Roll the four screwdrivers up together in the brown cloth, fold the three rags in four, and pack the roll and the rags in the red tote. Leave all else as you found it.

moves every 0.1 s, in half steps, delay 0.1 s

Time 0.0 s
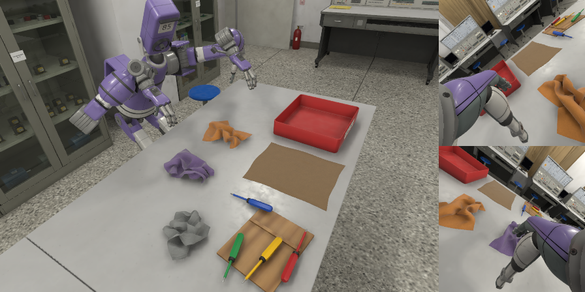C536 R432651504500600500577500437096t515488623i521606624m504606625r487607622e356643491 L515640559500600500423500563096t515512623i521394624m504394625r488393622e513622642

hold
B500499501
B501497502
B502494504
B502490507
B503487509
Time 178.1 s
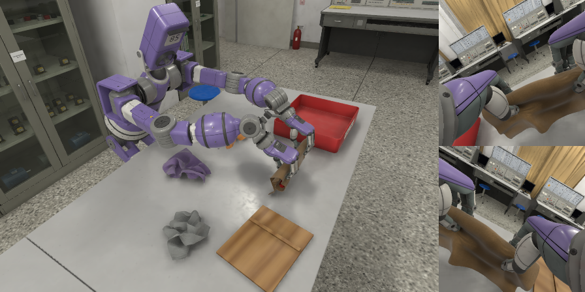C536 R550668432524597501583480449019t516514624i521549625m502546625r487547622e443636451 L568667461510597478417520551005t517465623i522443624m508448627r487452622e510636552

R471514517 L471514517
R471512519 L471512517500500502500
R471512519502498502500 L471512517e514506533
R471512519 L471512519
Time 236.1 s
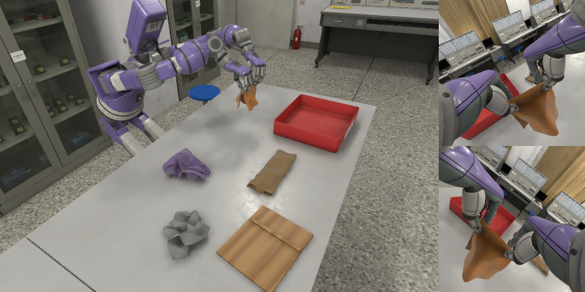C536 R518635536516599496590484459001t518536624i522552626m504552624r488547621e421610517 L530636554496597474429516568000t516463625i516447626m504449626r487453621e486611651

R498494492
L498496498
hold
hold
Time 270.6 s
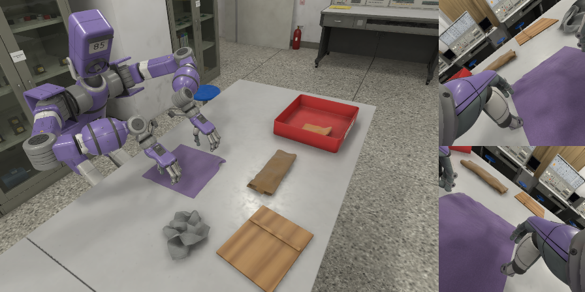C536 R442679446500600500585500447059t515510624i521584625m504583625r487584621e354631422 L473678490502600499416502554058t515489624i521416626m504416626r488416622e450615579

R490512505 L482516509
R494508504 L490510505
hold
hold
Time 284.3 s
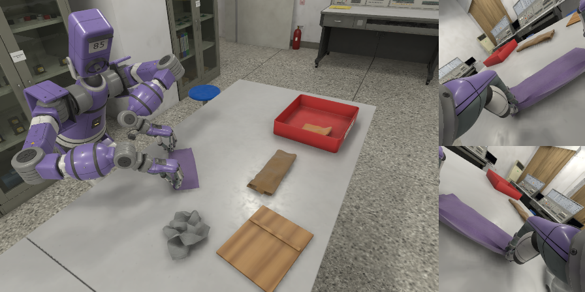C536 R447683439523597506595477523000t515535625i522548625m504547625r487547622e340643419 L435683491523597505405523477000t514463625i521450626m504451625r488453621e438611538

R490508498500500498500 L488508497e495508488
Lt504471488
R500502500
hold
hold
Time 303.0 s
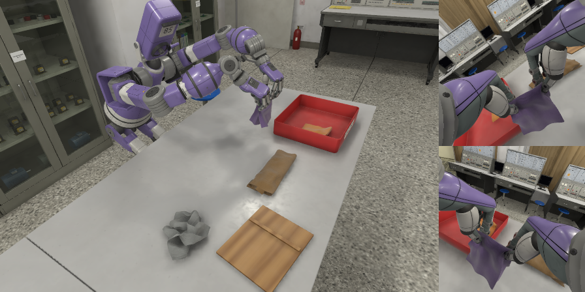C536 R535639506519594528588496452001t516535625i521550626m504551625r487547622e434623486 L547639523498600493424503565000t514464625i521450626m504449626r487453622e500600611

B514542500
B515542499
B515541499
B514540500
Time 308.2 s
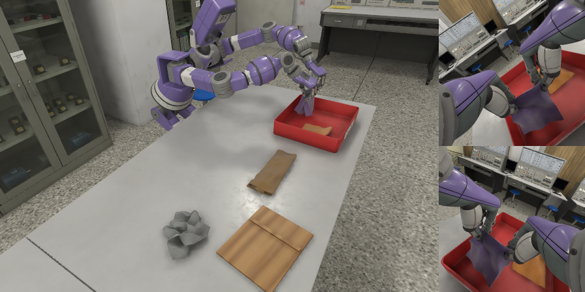C536 R595657554515596524590497457001t516535625i521550626m504551625r487547622e494631535 L606657571498600493427503568000t514464625i521450626m504449626r487453622e561609661

R508532494 L508532496e504514492
R510532493500500500500 L510532495
R512530491 L512530491498500498500
R517526487498500498500 L519528487
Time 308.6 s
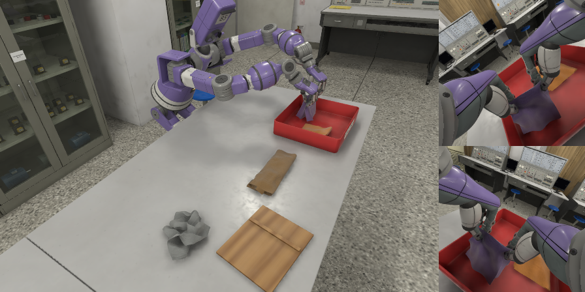C536 R597663553515596523590496457001t516535625i521550626m504551625r487547622e495633536 L608663570498600493427503569000t514464625i521450626m504449626r487453622e562611660

R521524485498500496500 L523524485496500496500
R525520481498500494500 L525522483496500496500
R527520481498500494500 L527520483496500496500
R527520481496500494500 L527520481496500496500
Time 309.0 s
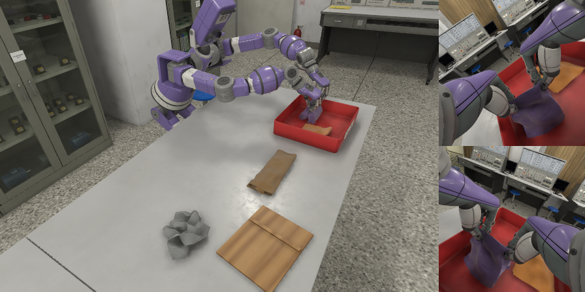C536 R601668550518596523590493458001t516535625i521550626m504551625r487547622e497636538 L613668567500600490427507569000t514464625i521450626m504449626r487453622e562616657

R525522481496500494500 L527522483496500494500
R525520483496500492500 L525522483494500494500
R525522483496500492500 L525522483494500494500
R523522483496500492500 L525522483492500494500
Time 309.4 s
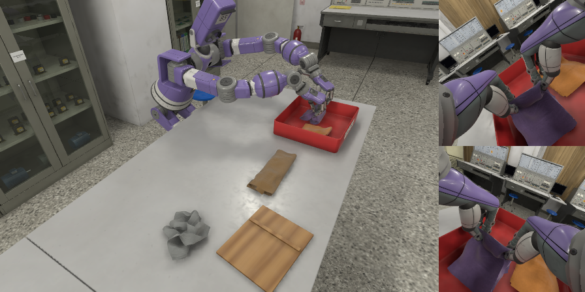C536 R607673546523595520590487458001t516535625i521550626m504551625r487547622e500639542 L619673563504599487428512568000t514464625i521450626m504449626r487453622e562622651

R523522483494500492500 L525524483492500492500
R523522483495502490500 L523522485492500492500
R523520485496500492500 L523520487494500492500
R521520485496500492500 L521518487494500494500
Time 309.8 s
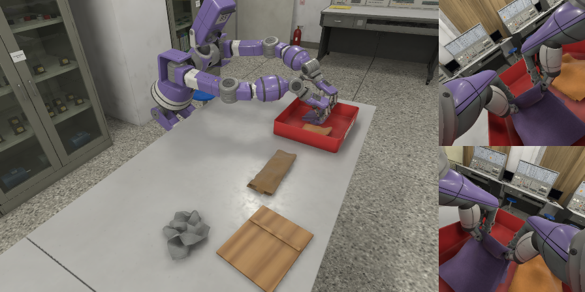C536 R612677543528595517589481458001t516535625i521550626m504551625r487547622e501641544 L623677560509598482429519568000t514464625i521450626m504449626r487453622e562626648

R519516487496500492500 L519518487494498494500
R519518487497500490500 L519518487492500494500
R519516487496500492500 L519516487492500492500
R517516489496500492500 L519516489494500494500
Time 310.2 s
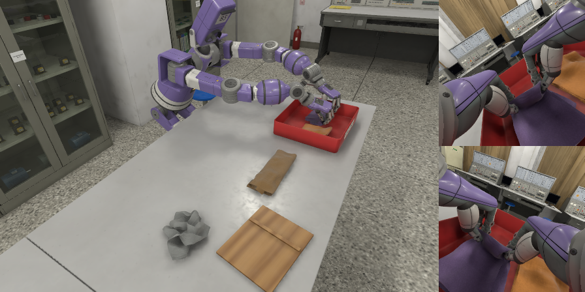C536 R616680540533593515588475459001t516535625i521550626m504551625r487547622e504643548 L628680557513597478430525567000t514464625i521449626m504449627r487453622e561630644

R514512491496500494500 L514514491494500494500
R508508492496502496500 L508508494
hold
L502500500
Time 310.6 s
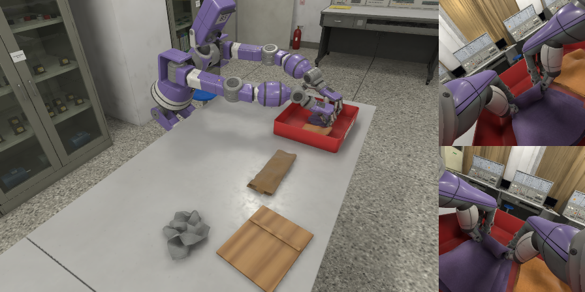C536 R619682538537592512586471459001t516535625i522550626m504551625r487547622e506644553 L630682555516595475430529566000t514464625i521449626m504449627r487453622e560634642

hold
hold
R502504498500500498500 L504504498498500498500
R504506496498500494500 L506506496496500496500
R508508494496500492500 L508508494496500494500
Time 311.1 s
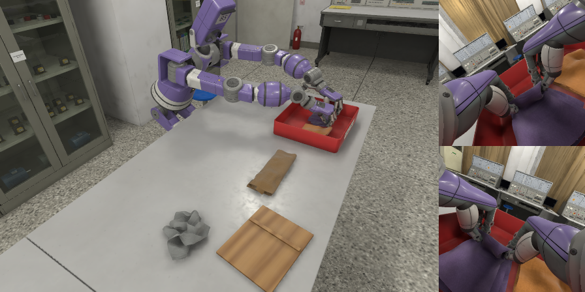C536 R619682538537592512586470459001t516535625i522550626m504551625r487547622e506644553 L630683555517595474431530566000t514464625i521449626m504449627r487453622e560634642

R508508492496500494500 L508510494496500494500
R508508494496500494500 L508510494494500494500
R506506494498500494500 L506508496494500496500
R504506496 L504508498
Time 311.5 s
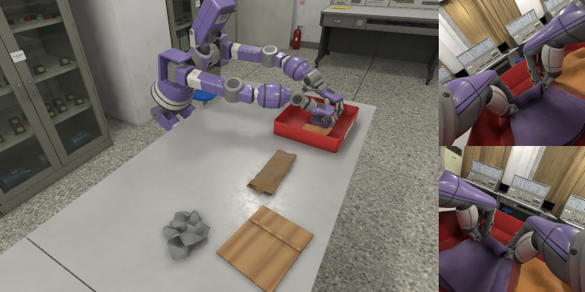C536 R621684537543590510584464460001t516535625i522551626m504551625r487547622e506646554 L632684553521593470432536564000t515464625i521449626m504449627r487453622e560637641

hold
hold
R500504498498500500500
hold
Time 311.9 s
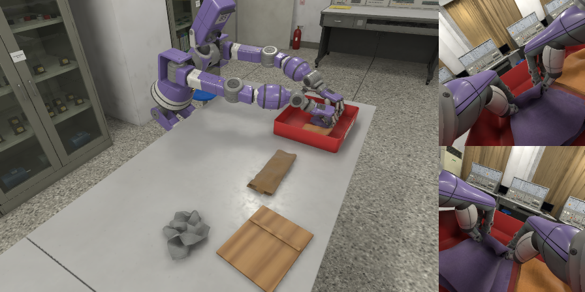C536 R621684536544589510584464460001t516535625i522551626m504551625r487547622e506646554 L632684553522593470432537564000t515463625i521449626m504448627r487453622e560637641

hold
R502502498t502529488 L504506498500500498500i498518492m501510495
R504502496500500498500t501519493i499493497m500500498r499507501 Lt502482493i500508496m500502497r499493501
R506500496t500499498i500510501m500512500r499516501 L506504498498500498500t501502498i500490501m500488500r499481501
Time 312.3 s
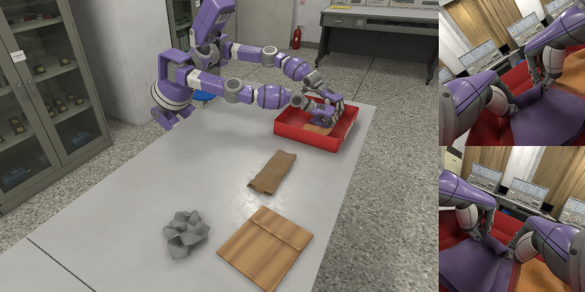C536 R621683536544589509584463460001t516535625i522551626m504551625r487547622e506646554 L633684553522593470433537564000t515463625i522449626m504448627r487453622e560637641

R504498498498500496500t499485499i499518500m500518500r500525500 L504502496496500498500t500517500i499482500m500479499r499472501
R504494498496500496500t499481500i499523500m500520501r500517500 L506500496496500496500t500521500i499479500m501482499r500482499
R504496496496500496500i499519498m500514500r501509499 L504498496496500496500t499522500i499483499m501487499r502492498
R506496496498498496500t499491500i500510498m500507500r501506499 L504500496t499519500r501496499
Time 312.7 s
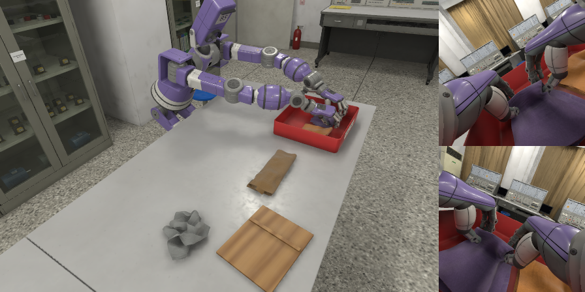C536 R622683535546588508583461460027t516525624i521565627m504568625r487570622e506646554 L634683553524592468433540563024t516471624i521433626m504430626r486428623e560637640

R506498496498498496500t499494500i500503499 L506502498496500498500t499515500i500497499
R506496496498500494500 L506502498496500496500t499513500e500494496
R506494496 L504500498t499510501r500499500e500496496
R504494496 L502498498t498509501e500500496
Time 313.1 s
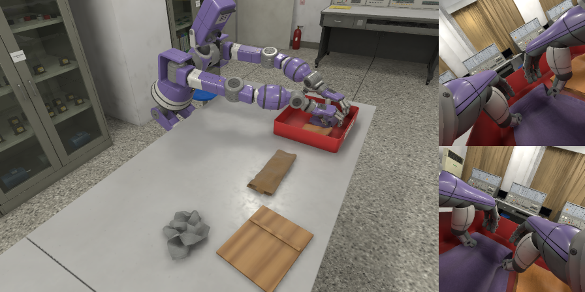C536 R623682535549587507582457462044t516517624i521575625m504575625r488575621e507646556 L635682552526590465434543562043t516483623i521425625m504425625r487425622e559637640

R504490500t499500500 L502496498t498506501
R502488500498500500500t499502500 L502492500t498504501i500500501
R500484500t500503500 L500486500t498502501
R498480498 L500480500t499499501
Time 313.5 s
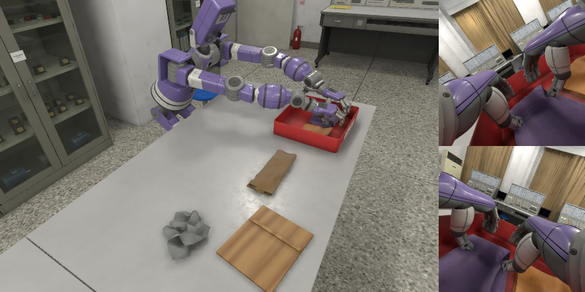C536 R624680535549587507582457462044t515516624i521575625m504575625r488575621e508645557 L635681551527590465434543562049t515489624i521425625m504425625r487424622e559637640

R498476502 L498474502t500494500
R496472504502500500500 L496470504t501493500
R494470506502500504500 L494466506502500502500t501494499
R490464507504500508500e493474482 L490462505506500506500t501496500
